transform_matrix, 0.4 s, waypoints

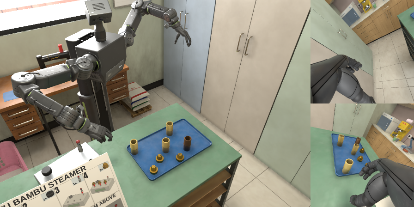R 366 -464 170, -9 25 -96, 95 30 -1, 46, tips 13 10 105, 20 69 105, 5 69 105, -8 34 55, -18 33 49. L 413 389 296, 0 0 -100, -100 0 0, 81, tips 13 10 103, 18 -89 104, 3 -90 105, -11 -90 102, -24 -88 86. Base. Camera 915 -991 929, -36 70 -62, 89 45 -2
right matrix: -0.284 0.955 -0.089 0.366 0.921 0.297 0.251 -0.464 0.266 -0.011 -0.964 0.170; gripper: 0.046; thumb: 0.013 0.010 0.105; index: 0.020 0.069 0.105; middle: 0.005 0.069 0.105; ring: -0.008 0.034 0.055; little: -0.018 0.033 0.049
left matrix: 0.000 -1.000 -0.002 0.413 -1.000 0.000 0.000 0.389 0.000 0.002 -1.000 0.296; gripper: 0.081; thumb: 0.013 0.010 0.103; index: 0.018 -0.089 0.104; middle: 0.003 -0.090 0.105; ring: -0.011 -0.090 0.102; little: -0.024 -0.088 0.086
base: 0.000 0.000 0.000

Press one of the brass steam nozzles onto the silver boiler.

right matrix: -0.235 0.971 -0.032 0.510 0.961 0.237 0.144 -0.389 0.147 0.003 -0.989 0.140; thumb: 0.013 0.011 0.104
left matrix: 0.000 -1.000 -0.002 0.414 -1.000 0.000 0.000 0.389 0.000 0.002 -1.000 0.295
